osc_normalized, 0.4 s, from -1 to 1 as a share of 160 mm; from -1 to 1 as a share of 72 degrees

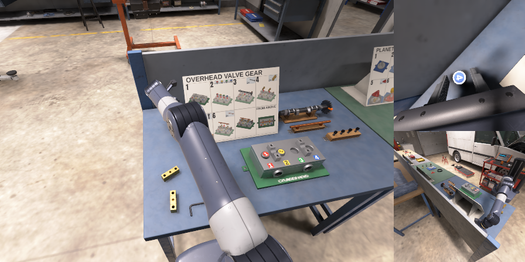R 818 106 31, 49 -29 -82, -53 -84 -1, 48. Base. Head -11 46. Camera 21 138 666, 68 -14 -72, -20 -98 0

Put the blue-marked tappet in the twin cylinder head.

[0.004, -0.002, -0.001, 0.000, 0.000, 0.000, 1.00, 0.000, 0.000, 0.000, 0.000, 0.000]
